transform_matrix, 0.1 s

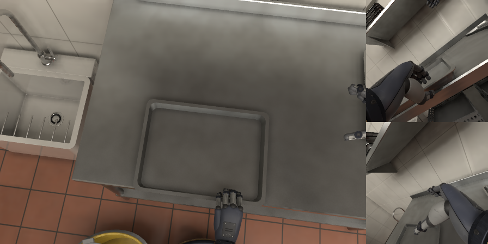R 588 -218 1185, 11 95 -30, 99 -9 10, 96, tips 15 -12 123, 21 106 124, 4 106 125, -13 107 122, -28 104 102. L 390 -5 884, 66 -3 -75, -75 3 -66, 27, tips 15 -22 124, 21 -67 126, 4 -63 124, -13 -68 123, -28 -65 109. Camera 274 135 1916, 31 4 -95, 13 -99 0
right matrix: -0.065 0.991 0.113 0.588 0.306 -0.088 0.948 -0.218 0.950 0.096 -0.298 1.185; gripper: 0.096; thumb: 0.015 -0.012 0.123; index: 0.021 0.106 0.124; middle: 0.004 0.106 0.125; ring: -0.013 0.107 0.122; little: -0.028 0.104 0.102
left matrix: -0.045 -0.754 0.656 0.390 -0.999 0.035 -0.028 -0.005 -0.002 -0.656 -0.754 0.884; gripper: 0.027; thumb: 0.015 -0.022 0.124; index: 0.021 -0.067 0.126; middle: 0.004 -0.063 0.124; ring: -0.013 -0.068 0.123; little: -0.028 -0.065 0.109

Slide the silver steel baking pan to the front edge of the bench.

right matrix: -0.065 0.991 0.113 0.588 0.306 -0.088 0.948 -0.217 0.950 0.096 -0.298 1.185
left matrix: -0.045 -0.748 0.662 0.379 -0.999 0.036 -0.027 -0.004 -0.003 -0.663 -0.749 0.905; gripper: 0.071; thumb: 0.015 0.003 0.125; index: 0.021 -0.093 0.126; middle: 0.004 -0.089 0.126; ring: -0.013 -0.093 0.122; little: -0.029 -0.093 0.108
